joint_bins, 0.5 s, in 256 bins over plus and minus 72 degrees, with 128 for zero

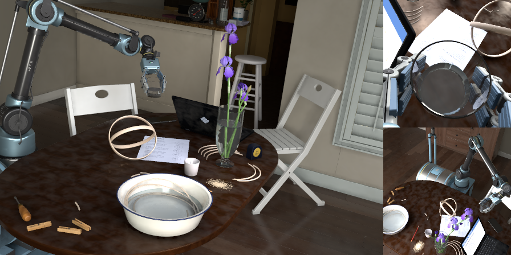R joints 31 15 110 -47 97 -82, 688 -470 968, -49 -55 -67, -74 67 -1, 76. Camera -1164 -1561 1565, 85 40 -34, 45 -89 9

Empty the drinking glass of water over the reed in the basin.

145 114 120 129 126 126 140
